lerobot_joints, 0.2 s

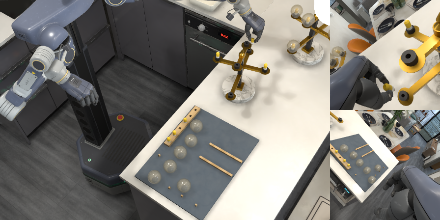R joints 91 90 -36 108 101 -105 12, 343 -372 411, 0 0 -100, 99 15 0, 24, tips 15 20 125, 15 74 126, 6 44 75, -10 40 66, -21 40 59. L joints 37 81 -59 41 64 -65 -6, 712 374 213, 0 0 -100, -100 6 0, 4, tips 15 -33 124, 16 -59 125, 7 -45 63, -10 -42 56, -22 -42 51. Torso joints 703. Base. Camera 1131 -1017 1614, -34 49 -80, 87 48 -8
{"right_j1.pos": 90.7, "right_j2.pos": 89.8, "right_j3.pos": -35.7, "right_j4.pos": 107.6, "right_j5.pos": 100.7, "right_j6.pos": -105.1, "right_j7.pos": 12.3, "right_grip.pos": 25, "right_thumb_x.pos": 15.1, "right_thumb_y.pos": 19.9, "right_thumb_z.pos": 124.6, "right_index_x.pos": 15.3, "right_index_y.pos": 74.0, "right_index_z.pos": 125.6, "right_middle_x.pos": 6.4, "right_middle_y.pos": 43.6, "right_middle_z.pos": 74.5, "right_ring_x.pos": -9.8, "right_ring_y.pos": 40.3, "right_ring_z.pos": 65.9, "right_little_x.pos": -21.0, "right_little_y.pos": 39.5, "right_little_z.pos": 59.1, "left_j1.pos": 37.3, "left_j2.pos": 80.6, "left_j3.pos": -59.2, "left_j4.pos": 40.7, "left_j5.pos": 64.0, "left_j6.pos": -64.8, "left_j7.pos": -6.4, "left_grip.pos": 4, "left_thumb_x.pos": 14.8, "left_thumb_y.pos": -33.3, "left_thumb_z.pos": 124.0, "left_index_x.pos": 15.8, "left_index_y.pos": -58.6, "left_index_z.pos": 125.0, "left_middle_x.pos": 6.8, "left_middle_y.pos": -45.3, "left_middle_z.pos": 63.2, "left_ring_x.pos": -10.1, "left_ring_y.pos": -42.2, "left_ring_z.pos": 56.0, "left_little_x.pos": -22.0, "left_little_y.pos": -41.6, "left_little_z.pos": 51.1, "t1.pos": 703.4, "forward.pos": 0.0, "left.pos": 0.0, "turn_left.pos": 0.0}

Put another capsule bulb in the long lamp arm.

{"right_j1.pos": 90.7, "right_j2.pos": 89.8, "right_j3.pos": -35.7, "right_j4.pos": 107.6, "right_j5.pos": 100.7, "right_j6.pos": -105.1, "right_j7.pos": 12.3, "right_grip.pos": 25, "right_thumb_x.pos": 15.8, "right_thumb_y.pos": 20.5, "right_thumb_z.pos": 124.4, "right_index_x.pos": 14.4, "right_index_y.pos": 74.0, "right_index_z.pos": 125.5, "right_middle_x.pos": 6.3, "right_middle_y.pos": 43.5, "right_middle_z.pos": 74.6, "right_ring_x.pos": -9.9, "right_ring_y.pos": 39.7, "right_ring_z.pos": 65.8, "right_little_x.pos": -20.7, "right_little_y.pos": 39.5, "right_little_z.pos": 59.2, "left_j1.pos": 37.3, "left_j2.pos": 80.6, "left_j3.pos": -59.3, "left_j4.pos": 40.8, "left_j5.pos": 64.0, "left_j6.pos": -64.8, "left_j7.pos": -6.3, "left_grip.pos": 0, "left_thumb_x.pos": 17.8, "left_thumb_y.pos": -48.3, "left_thumb_z.pos": 120.0, "left_index_x.pos": 17.8, "left_index_y.pos": -46.5, "left_index_z.pos": 120.9, "left_middle_x.pos": 6.8, "left_middle_y.pos": -45.3, "left_middle_z.pos": 63.1, "left_ring_x.pos": -10.2, "left_ring_y.pos": -42.3, "left_ring_z.pos": 55.9, "left_little_x.pos": -21.7, "left_little_y.pos": -41.6, "left_little_z.pos": 51.0, "t1.pos": 703.4, "forward.pos": 0.1, "left.pos": 0.0, "turn_left.pos": 0.0}
